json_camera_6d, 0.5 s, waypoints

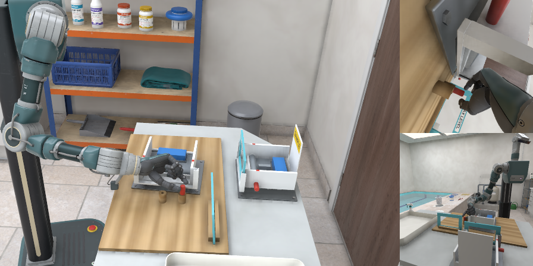R -58 155 1304, 81 54 -24, 50 -42 76, 14, tips 15 26 124, 16 67 125, 7 44 74, -10 40 66, -21 39 59. Base. Camera 874, 5 -86 -51
{"arm": {"position": [-0.058, 0.155, 1.304], "rotation": [-0.311, 0.728, 0.611, 0.504, -0.419, 0.756], "gripper": 0.014, "thumb": [0.015, 0.026, 0.124], "index": [0.016, 0.067, 0.125], "middle": [0.007, 0.044, 0.074], "ring": [-0.010, 0.040, 0.066], "little": [-0.021, 0.039, 0.059]}, "base": [0.000, 0.000, 0.000]}

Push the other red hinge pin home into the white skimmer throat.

{"arm": {"position": [-0.058, 0.165, 1.311], "rotation": [-0.311, 0.729, 0.610, 0.504, -0.418, 0.756], "gripper": 0.003, "thumb": [0.015, 0.031, 0.124], "index": [0.016, 0.057, 0.126], "middle": [0.007, 0.044, 0.074], "ring": [-0.010, 0.040, 0.066], "little": [-0.021, 0.039, 0.060]}, "base": [0.000, 0.000, 0.000]}
